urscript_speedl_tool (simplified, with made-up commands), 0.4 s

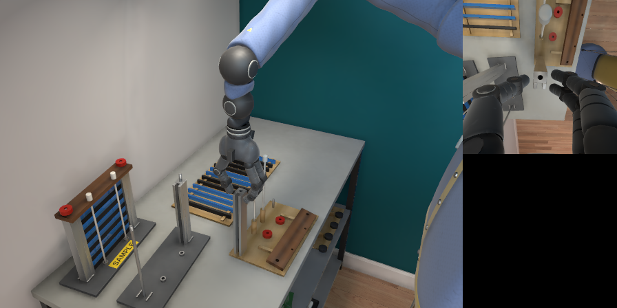R 9 666 904, 0 100 0, 87 0 -49, 40, tips 0 -32 177, 15 30 178, -15 30 178. Base. Camera 907, -1 52 86, 100 2 0

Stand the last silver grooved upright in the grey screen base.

speedl(in_tool([0.000, 0.003, 0.046, 0.00, 0.00, 0.00]), a=5)
rq_move(189)
set_thumb([0.000, 0.000, 0.000])
set_index([0.000, 0.000, 0.000])
set_middle([0.000, 0.000, 0.000])
set_base([0.000, 0.000, 0.000])
